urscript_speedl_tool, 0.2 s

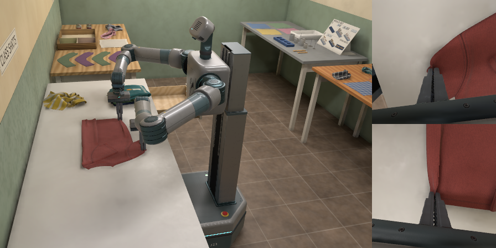R -362 1011 1863, 0 100 0, -97 0 -25, 3. L -186 1011 1545, 0 100 1, -97 0 -24, 3. Base. Camera 1805, 2 49 87, 100 -4 0

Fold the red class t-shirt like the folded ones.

speedl(in_tool([0.003, 0.002, -0.010, 0.05, 0.00, 0.03]), a=5) # right
rq_move(246) # right
speedl(in_tool([-0.004, 0.006, -0.035, 0.04, 0.04, -0.04]), a=5) # left
rq_move(244) # left
set_base([0.000, 0.000, 0.00])
